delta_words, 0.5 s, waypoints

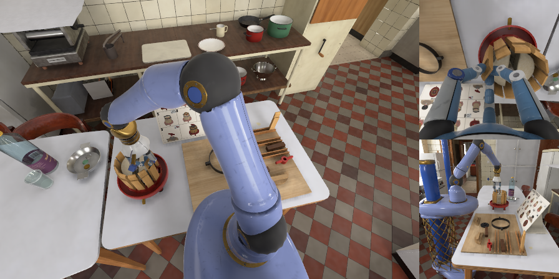R -243 605 329, 5 100 -3, -94 5 34, 4, tips 0 -14 147, 6 5 145, -7 5 145. Base. Head -13 54. Camera 833, 0 81 58, 100 0 0

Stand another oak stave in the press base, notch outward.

R left 2 down 5 away 2 tipaway 0 close 4t500518490i493486493m506488494 B500500500
